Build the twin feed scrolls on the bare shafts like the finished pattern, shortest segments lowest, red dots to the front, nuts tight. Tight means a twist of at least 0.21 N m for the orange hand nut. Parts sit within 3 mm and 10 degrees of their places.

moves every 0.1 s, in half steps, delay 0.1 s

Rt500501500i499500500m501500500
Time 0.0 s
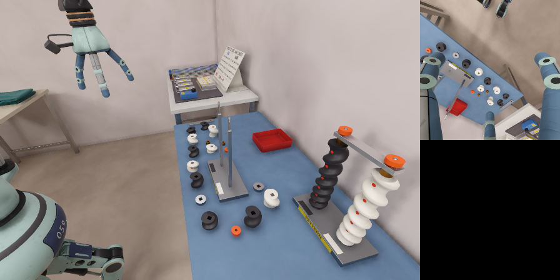C534 R417541389500600501461499592142t500418647i571541647m429541647e355464327

R510510497500506500500t500512500i490494500m510494500
R524528493500516500500
R540550488500530500500t500511500i491495500m509495500
R555570484500542500500t500507499i491495499m509495499
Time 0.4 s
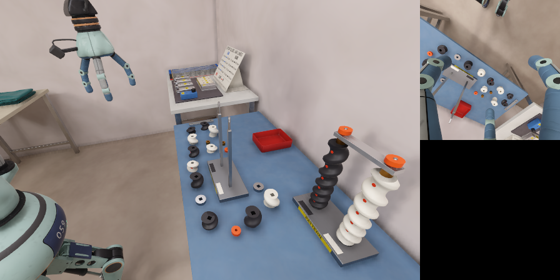C534 R421546388499600501472499596124t500430647i561535647m439535647e358465330

R567584479500550500500t500506500i491495500m509495500
R571590479499552498500t500505500i491495500m509495500
R573592478499554498500t500506500i490494500m510494500
R571592479499554498500t500507500i490494500m510494500
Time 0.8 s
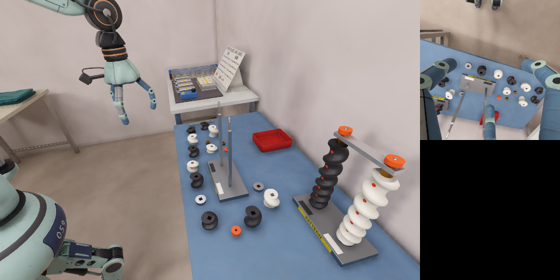C534 R437566383499600500510500599104t500437647i550529647m450529647e370468338

R570594480499554498500t500508500i490494500m510494500
R571594482501554497500t500508500i490494500m510494500
R570594480501554497500t500508500i490494500m510494500
R570598480499556498500t500508500i490494500m510494500
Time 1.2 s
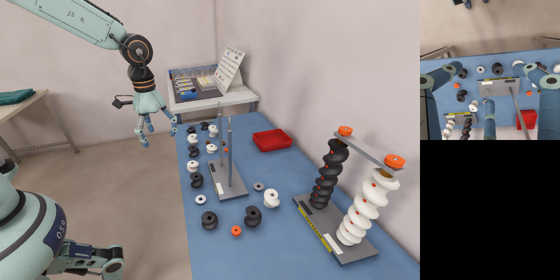C534 R452586378499600500549500587079t500447647i539522647m461522647e387475345

R566598482499554498500t500508500i495498500m505497500
R566600482501554497500t500511500i495497500m505497500
R563598484501554497500t500512500
R560602484499556498500t500503500i494496499m506497499
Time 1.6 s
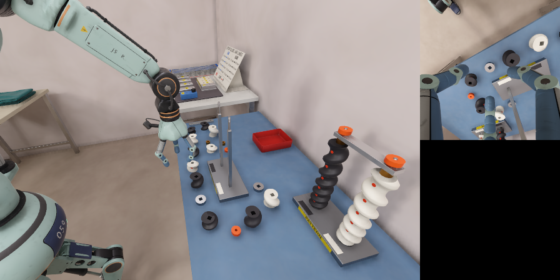C534 R466608374499600500580501560061t500459647i532519647m468518647e405488350

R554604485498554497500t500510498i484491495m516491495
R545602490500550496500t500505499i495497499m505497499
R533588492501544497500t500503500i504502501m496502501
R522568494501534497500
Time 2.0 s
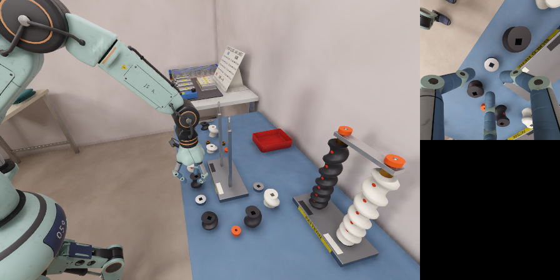C534 R475630371499600500596501527045t500466646i525514645m476514645e418503352

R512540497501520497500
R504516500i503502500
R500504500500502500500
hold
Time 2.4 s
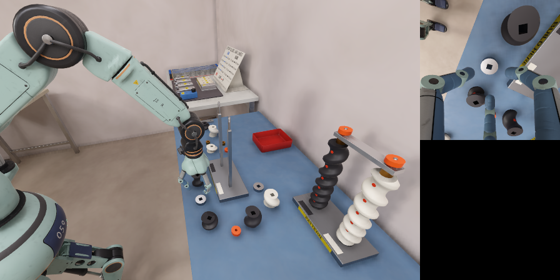C534 R477635370500600500598500517056t500464647i531518647m469518647e421507352

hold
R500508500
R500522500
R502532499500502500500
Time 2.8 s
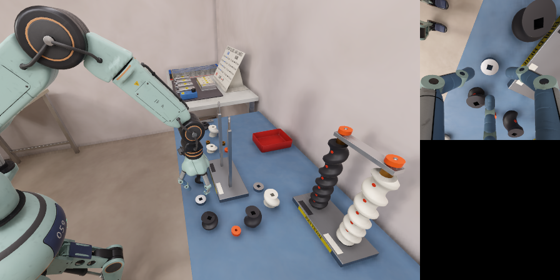C534 R477637370500600500598500517056t500464647i531518646m469518647e422508353

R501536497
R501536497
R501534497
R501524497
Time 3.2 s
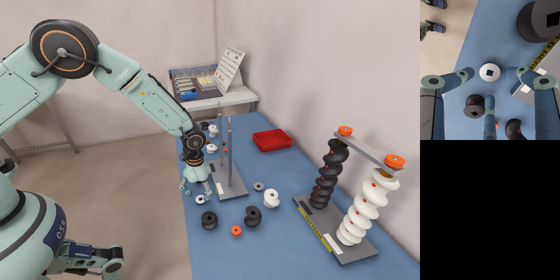C534 R477645370499600500599501516056t500464647i531518646m469518647e425513353

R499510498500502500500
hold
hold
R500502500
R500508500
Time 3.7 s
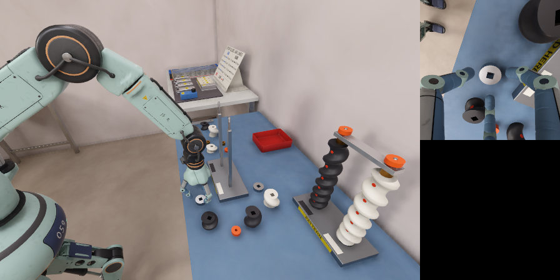C534 R477646369499600500599501516056t500464647i531518646m469518647e425514354

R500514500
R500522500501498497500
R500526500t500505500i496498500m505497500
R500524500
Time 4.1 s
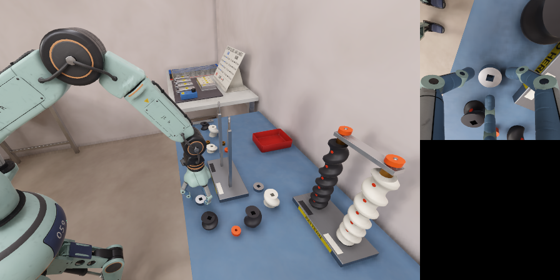C534 R477650369500600500599500516056t500464647i531518646m469518647e427517354

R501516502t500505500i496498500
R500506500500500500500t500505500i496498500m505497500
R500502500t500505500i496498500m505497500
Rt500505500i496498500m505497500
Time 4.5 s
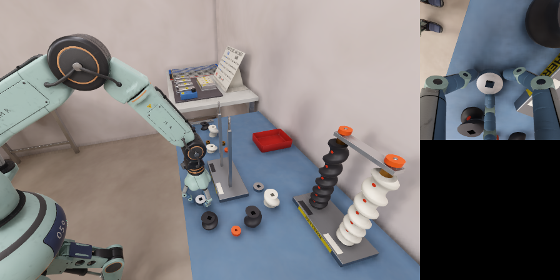C534 R477653369500600500599500516044t500471647i527515646m475514647e428519354

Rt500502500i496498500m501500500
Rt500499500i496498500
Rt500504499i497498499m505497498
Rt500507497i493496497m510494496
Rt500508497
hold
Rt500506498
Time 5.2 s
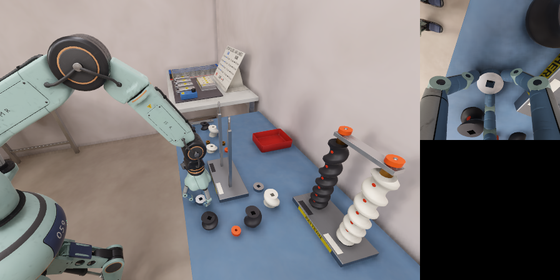C534 R477653369500600500599500516038t500474646i524514646m477513647e428519354

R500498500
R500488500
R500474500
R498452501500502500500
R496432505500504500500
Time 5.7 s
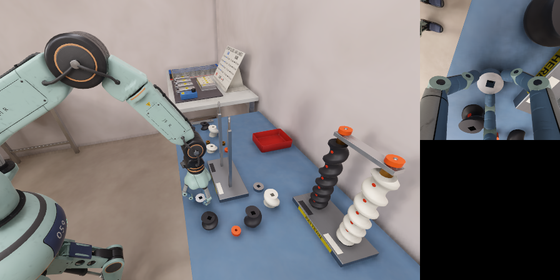C534 R477649369501600500599499516038t500474646i524514646m477513647e426515354

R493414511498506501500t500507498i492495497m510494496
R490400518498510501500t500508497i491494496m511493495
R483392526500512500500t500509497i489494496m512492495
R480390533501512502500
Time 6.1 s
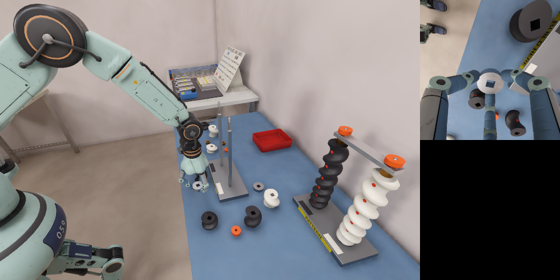C534 R475630373501600500599499510038t500474646i524513646m478513646e416501353

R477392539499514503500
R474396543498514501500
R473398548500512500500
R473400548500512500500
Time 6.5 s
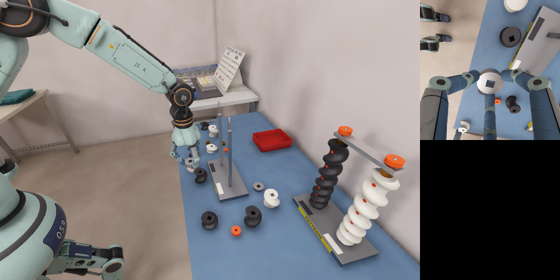C534 R470606381501600499600499501037t500474646i524514646m478513646e404489353

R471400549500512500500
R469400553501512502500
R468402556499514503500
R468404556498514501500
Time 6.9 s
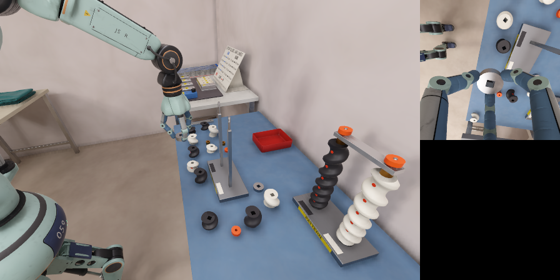C534 R463584393500600500600500492037t500474646i524514646m478513646e394482353

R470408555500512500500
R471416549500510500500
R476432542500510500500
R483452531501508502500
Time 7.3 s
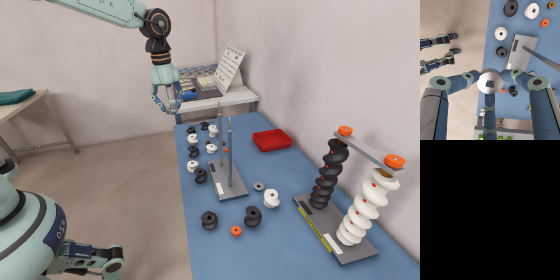C534 R457565404501600499599499483037t500474646i524514646m478513646e388478354

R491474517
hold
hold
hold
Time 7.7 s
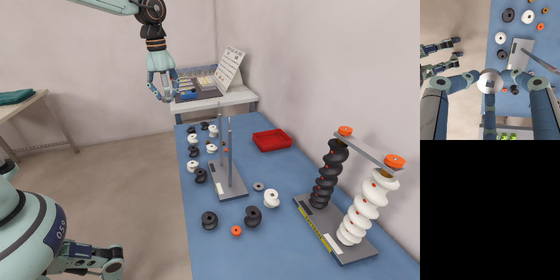C534 R455560407500600500598500480037t500474646i524514646m478513646e388478354

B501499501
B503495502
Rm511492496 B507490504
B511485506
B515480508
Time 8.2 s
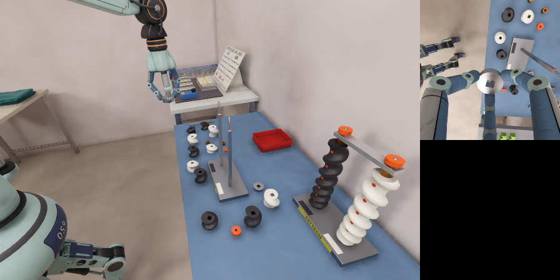C534 R457560407500600500598500481037t500474646i524514646m477513647e391478352

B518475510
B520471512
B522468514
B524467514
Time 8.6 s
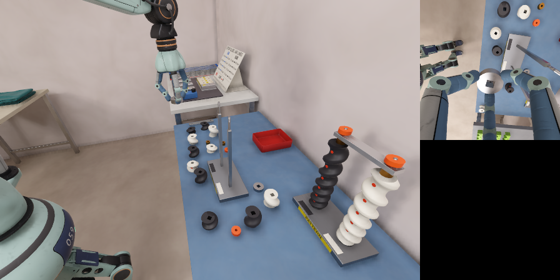C534 R466561403500600500599500484037t500474646i523514646m477512647e403478346

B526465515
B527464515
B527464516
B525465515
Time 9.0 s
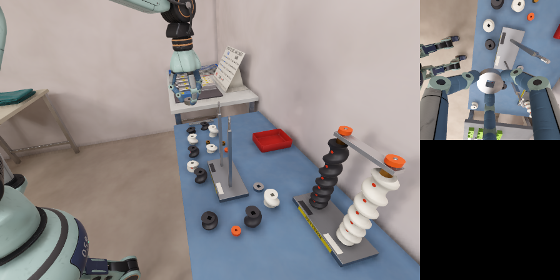C534 R480561398500600500599500489037t500474646i523514646m477512647e419478339

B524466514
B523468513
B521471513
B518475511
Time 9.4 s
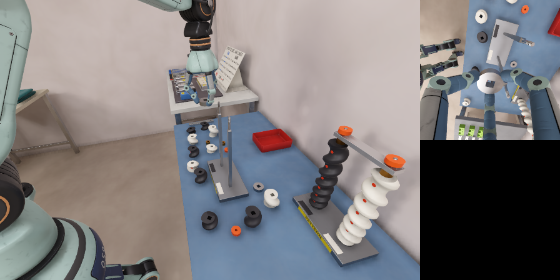C534 R492561395500600500600500493037t500474646i523514646m477512647e434478333

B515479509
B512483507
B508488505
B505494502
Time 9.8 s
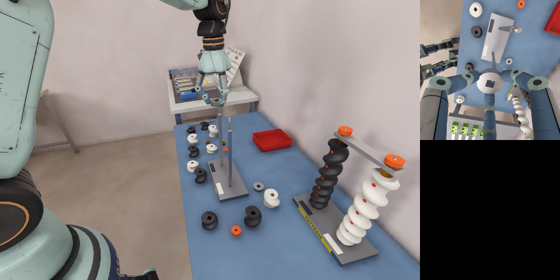C534 R499561393500600500600500496037t500474646i523514646m477512647e441478330

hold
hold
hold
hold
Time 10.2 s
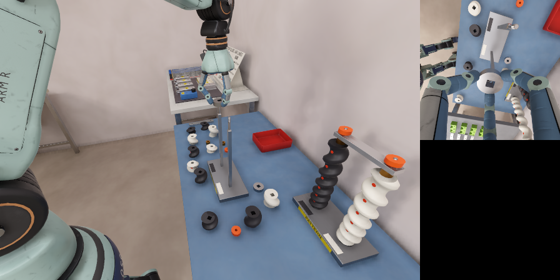C534 R500561393500600500600500496037t500474646i523514646m477512647e442478330

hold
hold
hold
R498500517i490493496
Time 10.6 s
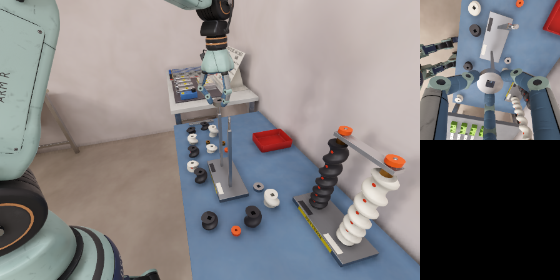C534 R500561393500600500600500496037t500474646i523514646m477512647e442478330

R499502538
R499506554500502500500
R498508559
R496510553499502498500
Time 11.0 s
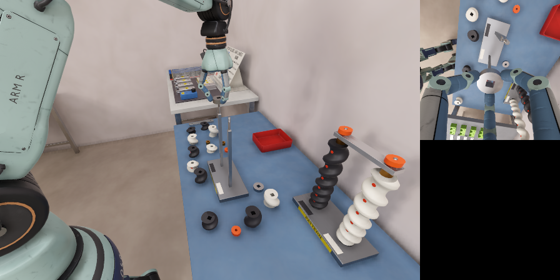C534 R500562403500600499600500495037t500473646i524513646m477512647e445483337

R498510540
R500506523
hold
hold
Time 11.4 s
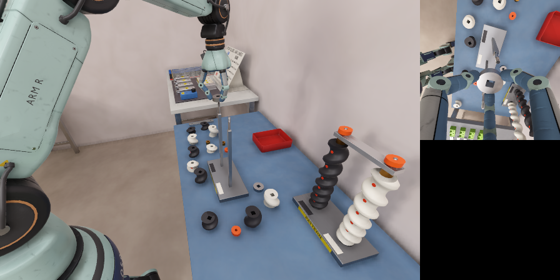C534 R500563409501600499600499495037t500473646i524513646m477512647e446486341

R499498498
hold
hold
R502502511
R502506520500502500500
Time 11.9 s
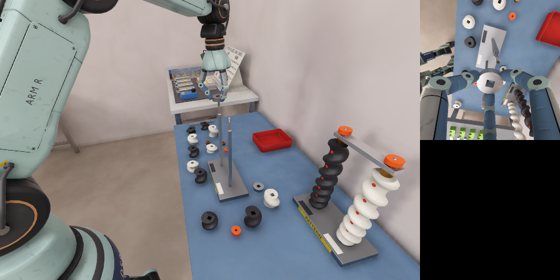C534 R500563409501600499600499495037t500473646i524513646m477512647e446487341

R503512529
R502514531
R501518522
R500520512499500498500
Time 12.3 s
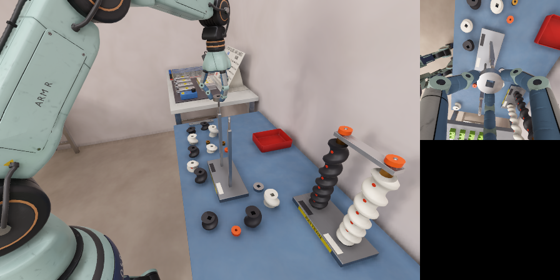C534 R500566414500600499600500494037t500473646i524513646m477512647e448491346

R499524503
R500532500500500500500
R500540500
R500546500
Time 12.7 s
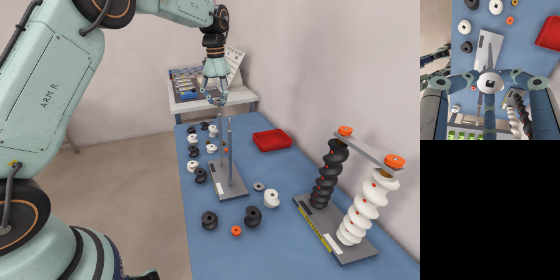C534 R500572415501600498600499494037t500473646i524513646m477512647e449493347

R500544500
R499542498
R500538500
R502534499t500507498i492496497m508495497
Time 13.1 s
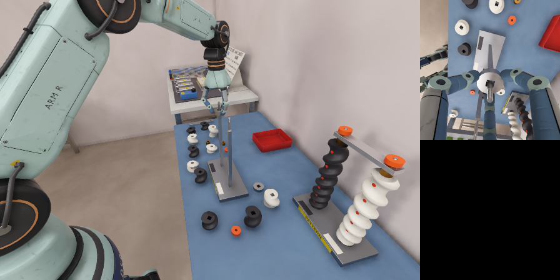C534 R500582415501600498600499493037t500473646i524513646m477512647e450495349

R504526500t500502499i497499499m503498499
R504518500t500499500i501501500m499501500
R507512500t500497500i503502500m497502500
R509508499i503502500
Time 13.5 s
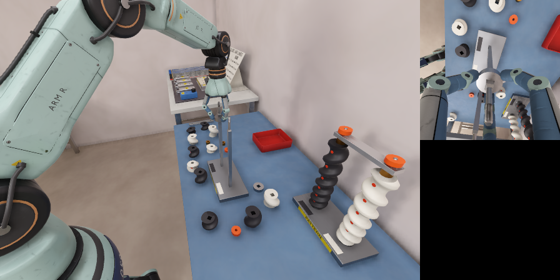C534 R501587415501600498600499493040t500471647i524514646m476513647e451496350

R507504500500500496500i502501500
R504504500499500491500m497502500
R500502500499500482500m498502500
R496502500500498472500
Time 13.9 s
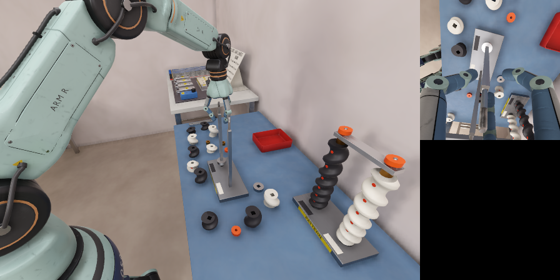C534 R503589415506600498600494493045t500470647i526515646m473515647e450495350

R493502500500498468500t500499500
R491500501500498465500m500500499
R491500501499498463500i500501500
R491502501499498463500
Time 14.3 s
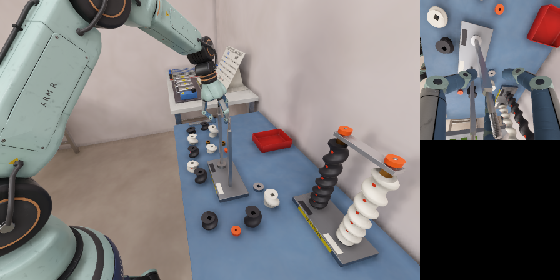C534 R502589415530595497595470495046t500469647i526515646m473516647e443490348

R491510501500498465500
R492520502501498469500
R494542501500500479500
R497564499500500488500
